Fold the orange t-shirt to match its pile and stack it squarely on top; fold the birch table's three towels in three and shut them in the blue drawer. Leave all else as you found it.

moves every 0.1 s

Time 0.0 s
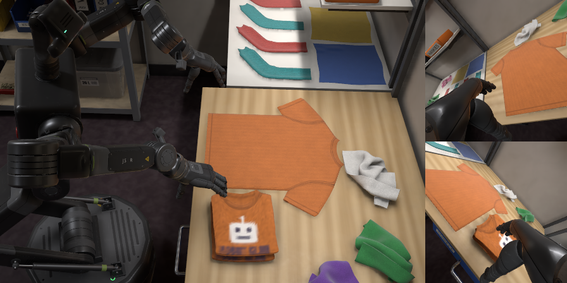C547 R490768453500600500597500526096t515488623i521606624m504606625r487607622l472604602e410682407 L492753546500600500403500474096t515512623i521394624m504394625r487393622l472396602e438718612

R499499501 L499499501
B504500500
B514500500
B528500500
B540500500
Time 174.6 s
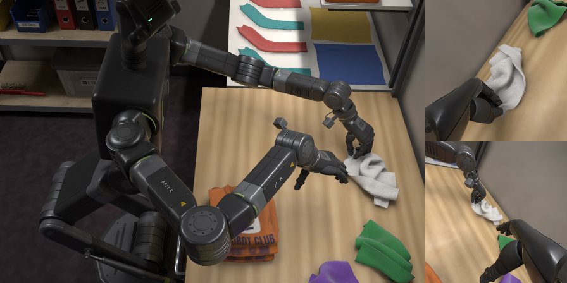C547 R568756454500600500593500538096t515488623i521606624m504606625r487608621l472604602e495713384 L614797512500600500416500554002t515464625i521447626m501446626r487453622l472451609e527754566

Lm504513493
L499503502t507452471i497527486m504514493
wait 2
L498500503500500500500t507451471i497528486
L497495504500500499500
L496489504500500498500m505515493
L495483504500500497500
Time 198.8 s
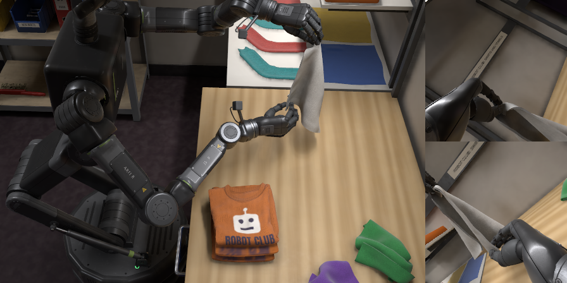C547 R557758528551508586586490450007t515536625i521555626m504559625r487560621l472560609e460775443 L570701535571570497441562552001t516461625i521446627m510443628r487453622l472451609e496731604

Rt500505500i500493499m500495500r500495500l500495500
Rt500506500i500493498m500495500r500495500l500495500
Rt500508499m500495500r500495500l500495500
Rt500508499i499496499m500495500r500495500l500495500
Rt500503499i499497499m500495500r500495500l500495500
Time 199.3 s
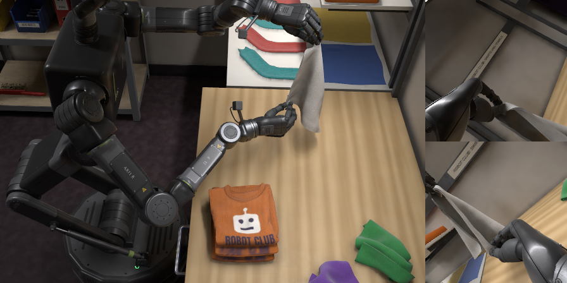C547 R557758528551508586586490450000t515538626i522553626m504552626r487551622l472551609e460775443 L570701535571570497441562552001t516461625i521446627m510443628r487453622l472451609e496731604

Rm500494500r500495500
Rt501515495i499492497m500497498
R499499500t504534486i498484493m500494495
Rt506548474i497476488m501490493
Rt507550470i496475486m501488492
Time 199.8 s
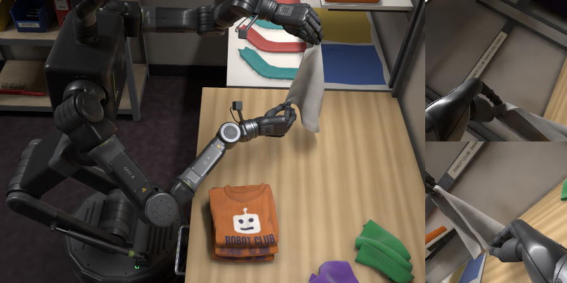C547 R557758528551508586586490450000t516540626i524549625m504550625r487547622l472549609e460775443 L570701535571570497441562552001t516461625i521446627m510443628r487453622l472451609e496731604

Ri494476487m501488493
Rt506547471
Ri496474486
hold
Ri496473486
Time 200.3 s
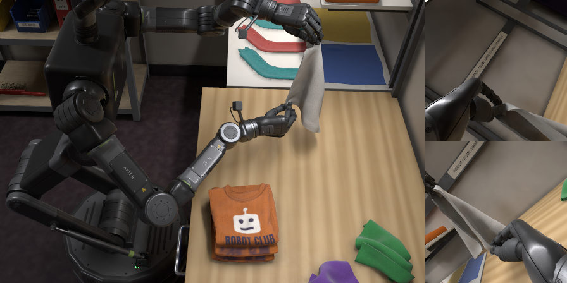C547 R557758528551508586586490450000t515542625i522551626m504550625r487547622l472549609e460775443 L570701535571570497441562552001t516461625i521446627m510443628r487453622l472451609e496731604

hold
hold
hold
hold
R499497498498499501500 L498498502
R499495495495499502500 L497499503500500501500
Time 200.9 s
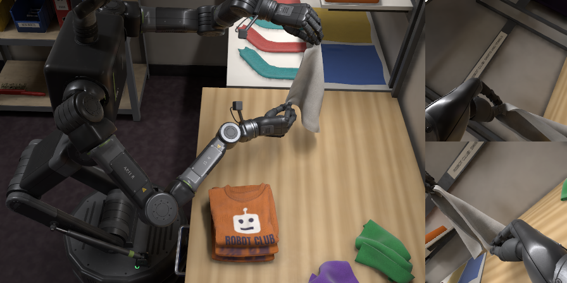C547 R557758528550509586586490451000t515542625i522551626m504550625r487547622l472549609e460774443 L570701535571570497441562552001t516461625i521446627m510443628r487453622l472451609e496731604

R499493491493498502500 L497499505500500502500
R498492488491498502500 L496499506500500503500
R498489486489497503500 L495499508500499504500
R497488486487497503500 L495500509500499504500
R498487485486497503500 L495501509499499504500
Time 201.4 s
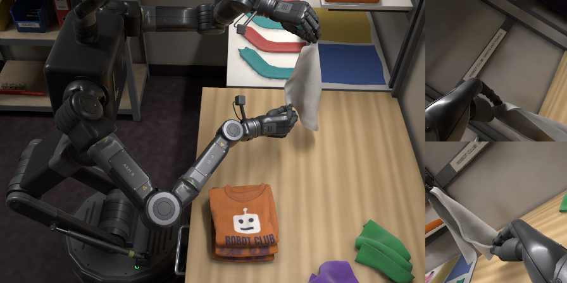C547 R556755522546525585589486456000t515542625i522551626m504550625r487547622l472549609e464760432 L568701538567574497437558552001t516461625i521446627m510443627r487453622l472451609e496730606

R497487486487496503500 L494501509499500504500
R497486486487496504500 L493501509500500505500
R497487488487496504500 L493501509500499505500
R497485489487496503500 L493502509500499504500
R497485489487497503500 L493503509500499504500
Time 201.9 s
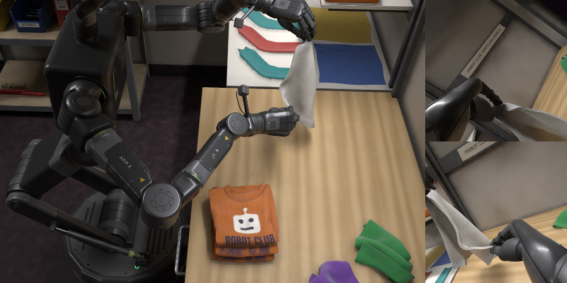C547 R555749515539546580592482466000t515543625i522552626m504550625r487547622l472549609e466741423 L565703542561579498433554551001t516461625i521446627m510443627r487453622l472451609e495730608

R496485490487497503500 L493503510500499504500
R496485492486496504500e503463494 L493502510499499505500
R496484493486496503500e503464496 L493502509499499506500
R496484493486497503500 L492502509500499507500
R496484494486497503500 L492503509500499507500
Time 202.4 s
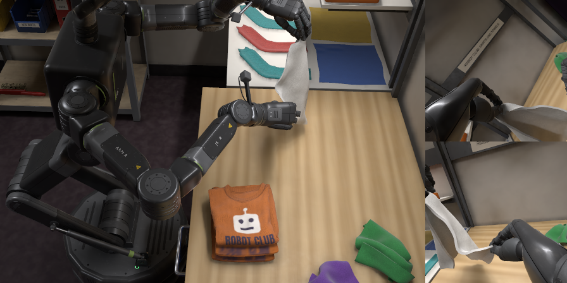C547 R553743510531565569595481475000t515544625i522552626m504550625r487547622l472549609e467725420 L562705546553584498427547549001t516461625i521446627m510444627r487453622l472451609e495730611

R496483494487497502500 L492504509500498506500
R495483495487497502500 L491505509499498507500
R495482494486497502500 L491505509499498507500
R494482495486496503500 L491505509500499507500
R494481496486496503500 L490506509500499507500
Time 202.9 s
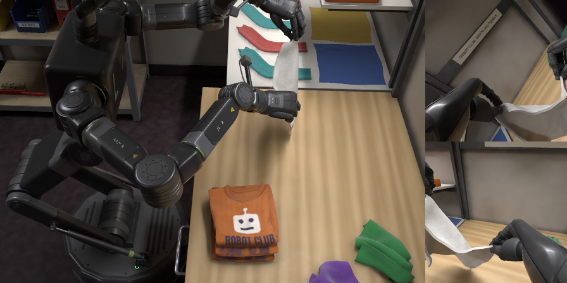C547 R551736507525581553597480485000t515545624i522553626m504550625r487547622l472549609e468713421 L557708550543590499421539547001t516461625i521446627m510444627r487453622l472451609e495730612

R494481497487497502500 L490507509500498507500
R494481497487497502500 L489507509500498507500
R493480496486497502500e503478508 L489507509500498507500
R493480497486497502500e502476509 L489507509499498507500e499500503
R492480498486497503500 L489508509499498507500e498503506
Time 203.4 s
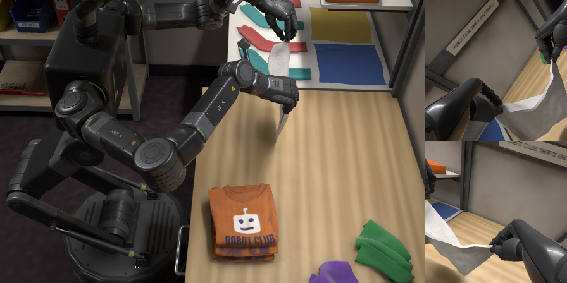C547 R548727504520592534598481495000t515545624i522553626m504550625r487547622l472549609e469703424 L552712555532595499415529544001t515462625i521447627m510444627r487453622l472451609e494730615

R492480499487497503500 L489509509500499507500
R493480500488497502500 L489508508500499506500
R494482499489497502500 L490508507500499506500
R494486500491498502500 L492506506500499505500
R495490500493499501500 L494503504500499503500
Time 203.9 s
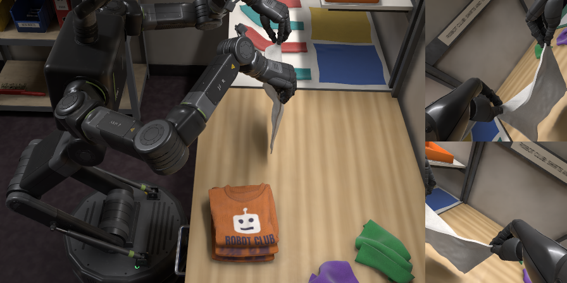C547 R545719502514598516599485503000t515545624i522553626m504550625r487547622l472549609e470694429 L547717558522598499411520542001t515462625i521447626m510444627r487453622l472451609e493732617

R497494501 L496501502
L497500501500500501500
hold
hold
hold
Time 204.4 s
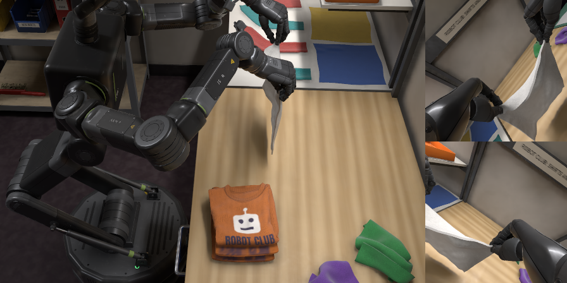C547 R544718502514598513599485504000t515545624i522553626m504550625r487547622l472549609e471693430 L546718559520598499411519542001t515462625i521447626m510444627r487453622l472451609e493732617

hold
hold
hold
hold
hold
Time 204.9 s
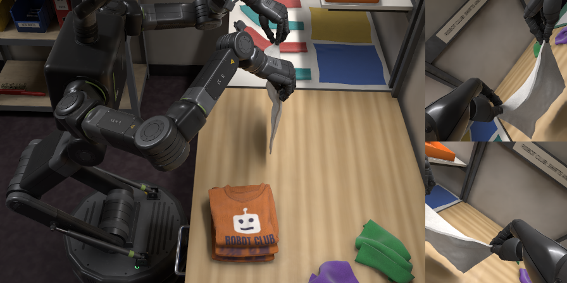C547 R544718502514598513599485504000t515545624i522553626m504550625r487547622l472549609e471693430 L546718559520598499411519542001t515462625i521447626m510444627r487453622l472451609e493732617

hold
hold
hold
hold
hold
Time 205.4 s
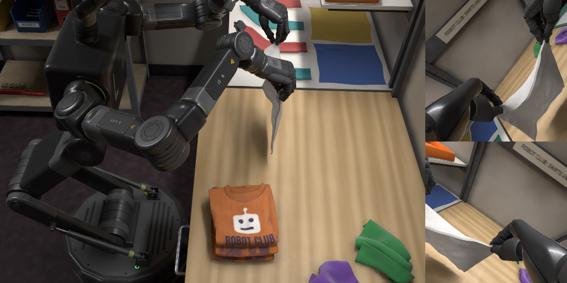C547 R544718502514598513599485504000t515545624i522553626m504550625r487547622l472549609e471693430 L546718559520598499411519542001t515462625i521447626m510444627r487453622l472451609e493732617

hold
hold
hold
hold
hold
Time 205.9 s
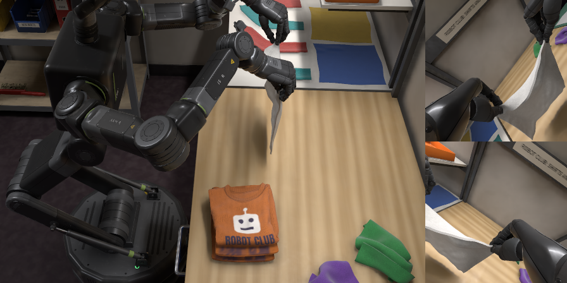C547 R544718502514598513599485504000t515545624i522553626m504550625r487547622l472549609e471693430 L546718559520598499411519542001t515462625i521447626m510444627r487453622l472451609e493732617

hold
hold
hold
hold
hold
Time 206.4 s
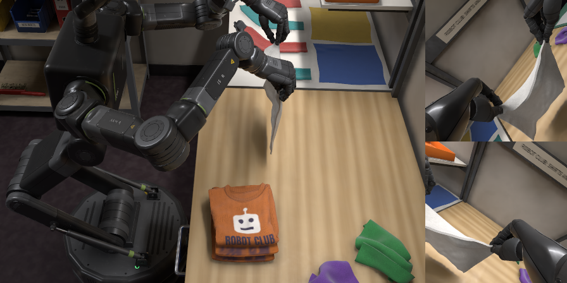C547 R544718502514598513599485504000t515545624i522553626m504550625r487547622l472549609e471693430 L546718559520598499411519542001t515462625i521447626m510444627r487453622l472451609e493732617

hold
hold
R494499500 L494501501499499500500
R488499500 L488503501498499501500
R481499501499500501500 L482506502498498502500e495504510
R475500502 L477509502497498502500e493501517
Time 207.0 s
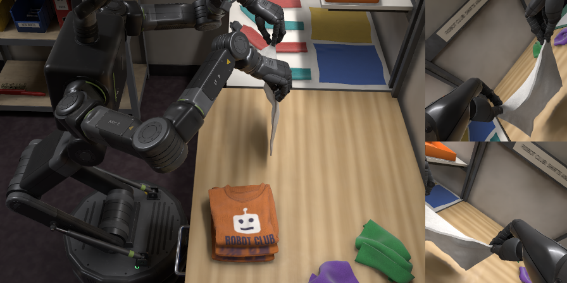C547 R541718502514598513599486504000t515545624i522553626m504550625r487547622l472549609e469693428 L543719559519598498410519540001t515462625i521447626m510444627r487453622l472451609e492734619

R470501502499499502500 L471511503497497503500e490498525
R468502502 L469512503496497504500e489496527
R468500502499500502500 L468512503496497504500e488495526
R468501502 L468513503496498504500e487497524
R468501502499500502500 L468513503496498504500e487497522
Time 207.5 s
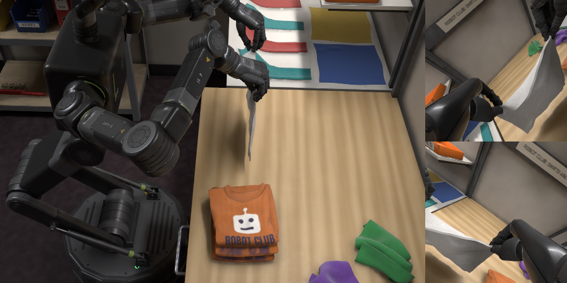C547 R525719503512599512599488504000t515545624i522553626m504550625r487547622l472549609e465692424 L527726560515599492407516534001t515462625i521447626m510444627r487453622l472451609e486733632

R467502501499500502500 L468513503496497504500e489500518
R469501501499500502500 L470512503496497504500e490501515
R472501501 L474510502497498504500e490497516
R479500501499500501500 L479507502497498503500e491496513
R484500501499500501500 L484506502
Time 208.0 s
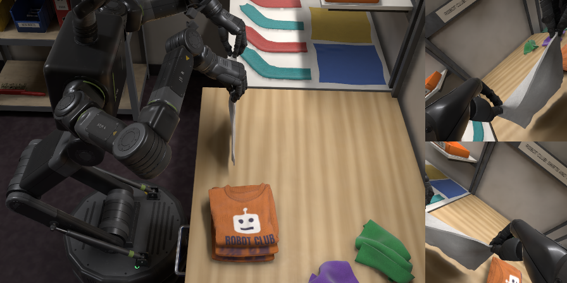C547 R511720503510599510599490504000t515545624i522553626m504550625r487547622l472549609e461690421 L514732561510599486405513529001t515462625i521447626m510444627r487453622l472451609e480732640

R491499501 L491503501
L497500500500500501500
L499499500
hold
hold
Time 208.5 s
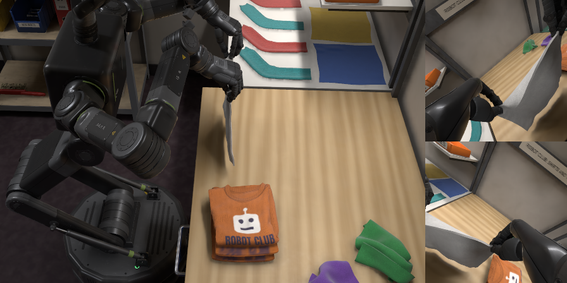C547 R509720503509599510599490504000t515545624i522553626m504550625r487547622l472549609e461690421 L512733561508599486405512528001t515462625i521447626m510444627r487453622l472451609e480732641

hold
hold
hold
B493502500
B480507500
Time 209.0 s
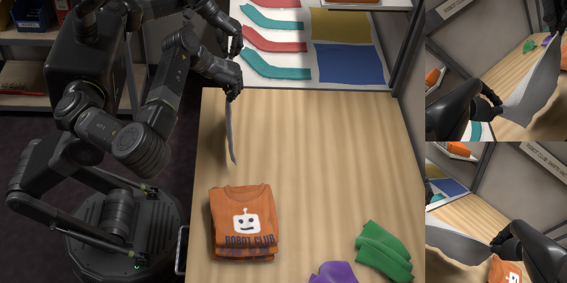C547 R509721504509599510599491504000t515545624i522553626m504550625r487547622l472549609e460690422 L512733561508599486405512528001t515462625i521447626m510444627r487453622l472451609e479732641

R495498501 B465512500
B456515500
B456515501
B463512501
B477507500
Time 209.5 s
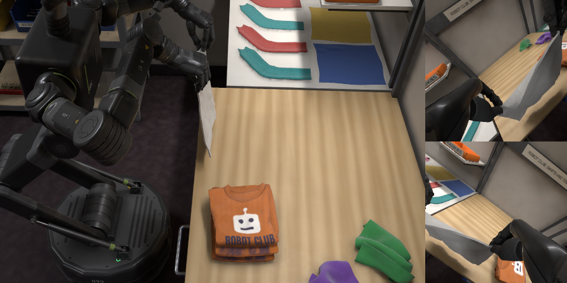C547 R486719513510599510599489504000t515545624i522553626m504550625r487547622l472549609e440690430 L488732570509598485405513528001t515462625i521447626m510444627r487453622l472451609e458732649

hold
hold
hold
hold
hold
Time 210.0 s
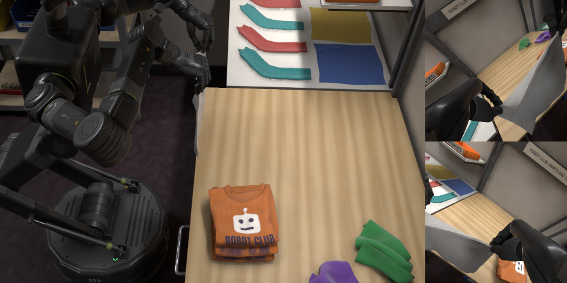C547 R487721512509599510599491504000t515545624i522553626m504550625r487547622l472549609e438690430 L490733570508599486405512528001t515462625i521447626m510444627r487453622l472451609e457732650

hold
hold
hold
hold
hold
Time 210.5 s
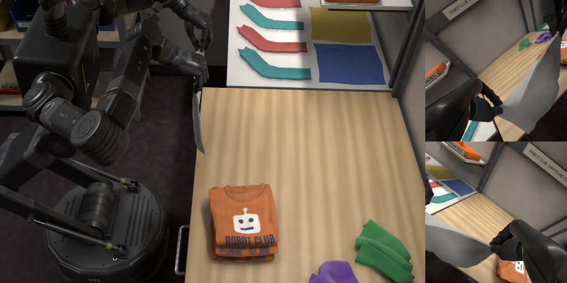C547 R486720512509599510599490504000t515545624i522553626m504550625r487547622l472549609e438690430 L489733570508599486405512528001t515462625i521447626m510444627r487453622l472451609e457732650

hold
hold
hold
hold
hold
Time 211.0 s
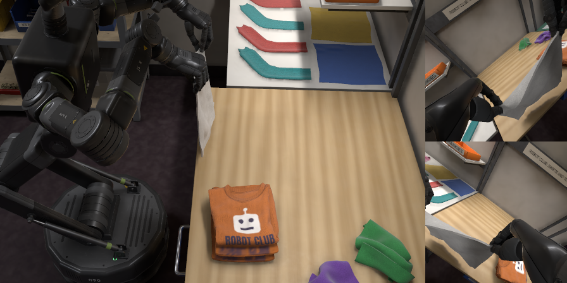C547 R486720512509599510599490504000t515545624i522553626m504550625r487547622l472549609e438690430 L488733570508599486405512528001t515462625i521447626m510444627r487453622l472451609e457732650

hold
R494501500500500501500 L494501500500500501500
R490504501500500502500 L490504501499499502500
R485508501500500503500 L485508501499498504500
R482512501500500504500 L483511501498498505500e494500508
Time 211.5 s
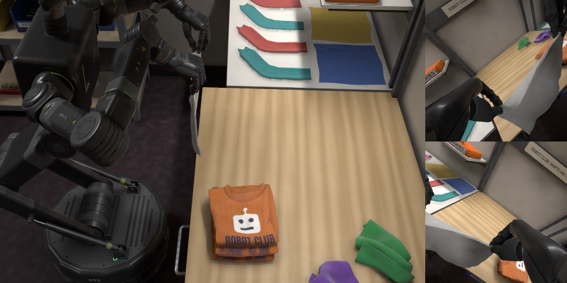C547 R483722513507599510600493504000t515545624i522553626m504550625r487547622l472549609e438690430 L485735570506599485404510527001t515462625i521447626m510444627r487453622l472451609e456733650

R484516501500500505500 L484515500498498505500e491497511
R489518501500500505500 L489518501498498505500e490501511
R495521501 L494522501499499504500
R499525500500499502500 L499525501
R501526500 L501526500
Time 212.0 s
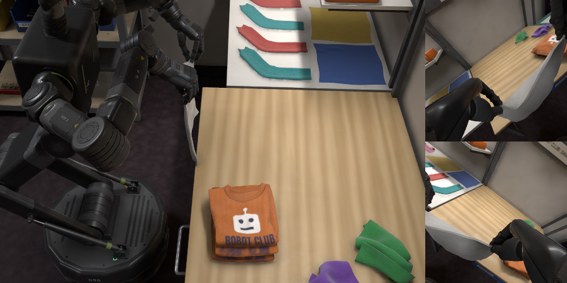C547 R478733513501599510600499504000t515546624i522553626m504550625r487547622l472549609e438694429 L481745571499598483403504525001t515462625i521447626m510444627r487453622l472451609e451735655

R501526499 L502526499
R502525499500500501500 L502525499500500501500
R505523499 L504523500500500502500
R509522500500501502500e505507502 L508521500500499502500
R513521500500501503500 L511521500500499502500
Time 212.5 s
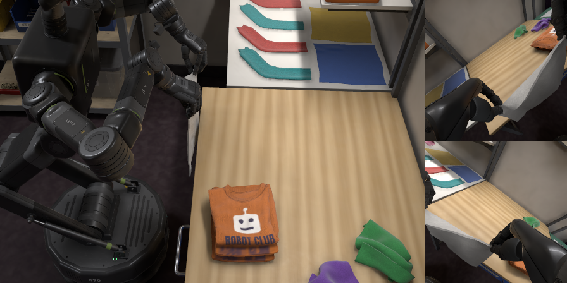C547 R481745513499599511600501504000t515546624i522553626m504550625r487547622l472549609e440700428 L483758570497598483403501524001t515462625i521447626m510444627r487453622l472451609e448742657

R516520499500500503500 L514520500500499502500e497514497
R519520498500500502500 L515520499500500503500
R520519498500500502500 L516519499500499503500
R521518499500500502500 L516517499501499503500
R520518499500500502500 L516516500
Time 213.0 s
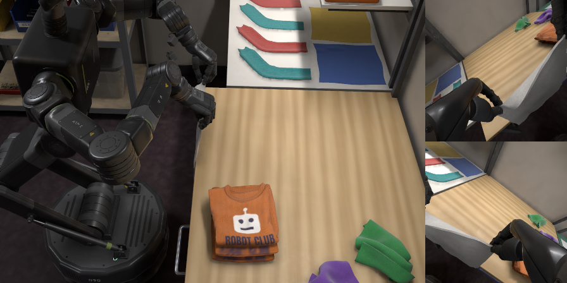C547 R490756512494599511600506504000t515546624i522553627m504550625r487547622l472549609e444706430 L491768570492598483403496523001t515462625i521447626m510444627r487453622l472451609e447748655

R520517499500501502500 L515514499500500502500
R519517499500501502500 L514513499500499502500
R519516499 L514512499501499501500
R520515499500500501500 L514511500501499501500
R520514498e507505507 L513510500501499501500
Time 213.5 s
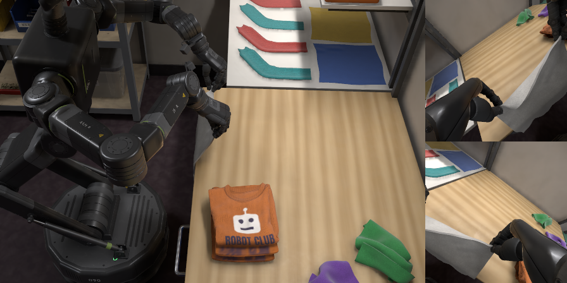C547 R501765512490599511600509503000t515546624i522553627m504550625r487547622l472549609e448711433 L499775570489598484403493522001t515462625i521447626m510444627r487453622l472451609e448750652

R521513499500500501500 L513510499501499501500
R521514499 L514510499501500501500
R521514499500501501500 L514509499501500501500
R522513498500501501500 L515509499501499501500
R522513499 L515508499501499501500
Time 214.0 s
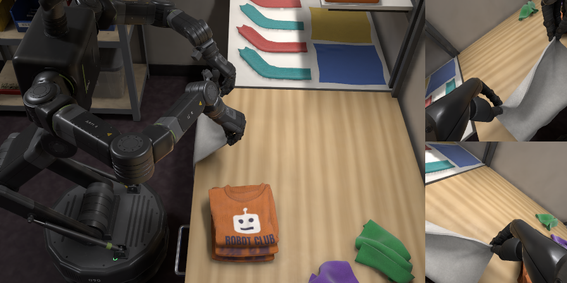C547 R512772511488599511599512503000t515546624i522553627m504550625r487547622l472549609e452714437 L506781569487598486403490521001t515462625i521447626m510444627r487453622l472451609e451752648

R522513499500500501500 L515508499501499501500
R521513499 L516508500
R521513498 L517508499501499500500
R521513499e508505511 L517508499502500500500
R521514499 L518508499
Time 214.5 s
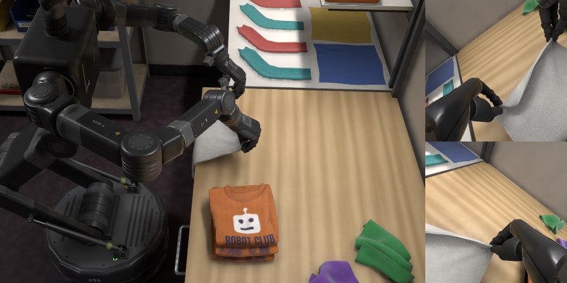C547 R523780511486598511599513503000t515546624i522553627m504550625r487547622l472549609e456718442 L515785569486598488403488520001t515462625i521447626m510444627r487453622l472451609e454753644

R522513499 L519508499501500500500
R521513499 L519508499501499500500
R520512498 L517507499501500499500
R517510499 L516506499501500499500
R513508499 L513504499
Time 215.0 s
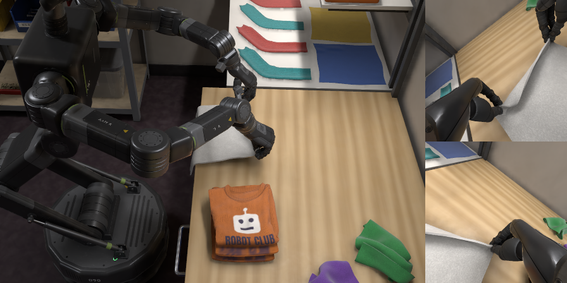C547 R534787510486598511599513503000t515546624i522553627m504550625r487547622l472549609e460722449 L524790569486598489403488520001t515462625i521447626m510444627r487453622l472451609e457754638

R509505500 L509502500501500500500
R505502499 L504500500
L501499500
hold
hold
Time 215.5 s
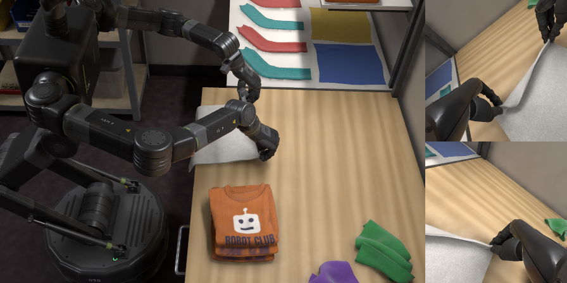C547 R537788510487598511599513503000t515546624i522553627m504550625r487547622l472549609e461724450 L527791568486598490403488520001t515462625i521447626m510444627r487453622l472451609e458754637

hold
hold
hold
R499499499
hold
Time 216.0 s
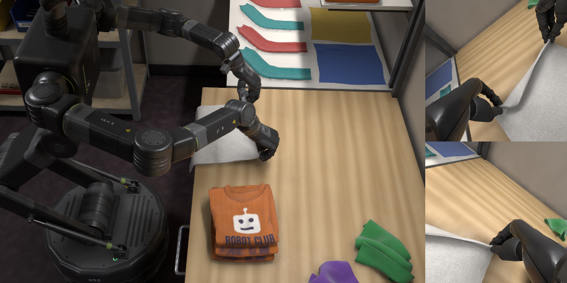C547 R537788510487598511599513503000t515546624i522553627m504550625r487547622l472549609e461724450 L527791569486598490403488519001t515462625i521447626m510444627r487453622l472451609e458754637

hold
hold
hold
hold
hold
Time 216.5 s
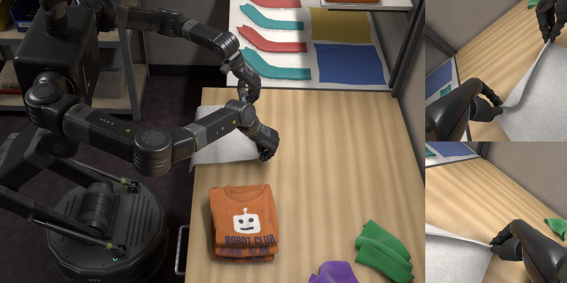C547 R537788510487598511599513503000t515546624i522553627m504550625r487547622l472549609e461724450 L527791569486598490403488519001t515462625i521447626m510444627r487453622l472451609e458754637

hold
R500499500 L500499499
R501500499 L501500499
R503501498 L503500498
R504502497 L504500497
R505502497 L504500496
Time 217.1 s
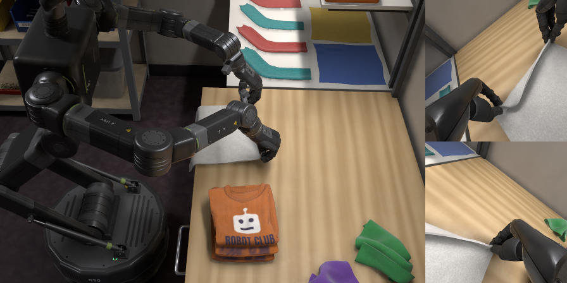C547 R538789509487598511599513503000t515546624i522553627m504550625r487547622l472549609e461724451 L528791568486598490403488519001t515462625i521447626m510444627r487453622l472451609e459754635

R505502497499500500500 L504501496
R505502497 L505501497
R505502496 L505501497
R505502497 L505501497
R505501497 L504500497
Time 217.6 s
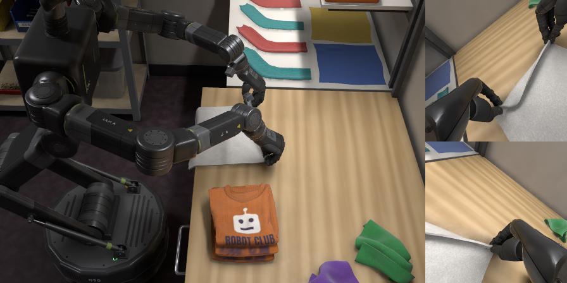C547 R541791508487599511599513502000t515546624i522553627m504550625r487547622l472549609e462726453 L531792566486598490403488519001t515462625i521447626m510444627r487453622l472451609e460754633

R503501498 L503500497
R502500498 L502500498
hold
R500499500
hold
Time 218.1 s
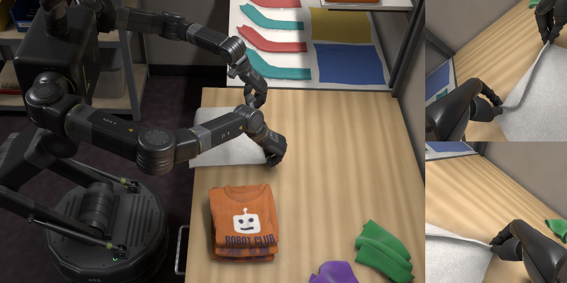C547 R543792507487599511599513502000t515546624i522553627m504550625r487547622l472549609e462726453 L532793565486598490403488519001t515462625i521447626m510444627r487453622l472451609e461754631

hold
hold
hold
hold
L500499500
R499499499 L502499500
